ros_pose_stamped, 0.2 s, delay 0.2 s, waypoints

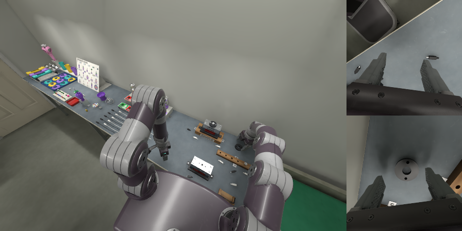R 598 -286 51, 0 1 -100, -91 -42 0, 82. L 272 209 129, 0 0 -100, 76 65 0, 70. Base. Camera 15 30 867, 60 26 -76, 39 -92 0
right_pose: {position: {x: 0.5985, y: -0.2857, z: 0.0509}, orientation: {x: -0.842, y: 0.540, z: 0.002, w: 0.002}}
right_gripper: {position: 0.0818}
left_pose: {position: {x: 0.2719, y: 0.2089, z: 0.1290}, orientation: {x: -0.415, y: -0.910, z: 0.000, w: 0.000}}
left_gripper: {position: 0.0700}
base: {forward: 0.0000, left: 0.0000, turn_left: 0.000}

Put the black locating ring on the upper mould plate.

right_pose: {position: {x: 0.5957, y: -0.2869, z: 0.0418}, orientation: {x: -0.841, y: 0.541, z: 0.000, w: 0.002}}
right_gripper: {position: 0.0698}
left_pose: {position: {x: 0.2722, y: 0.2098, z: 0.1293}, orientation: {x: -0.421, y: -0.907, z: 0.000, w: 0.000}}
base: {forward: 0.0000, left: 0.0002, turn_left: 0.000}
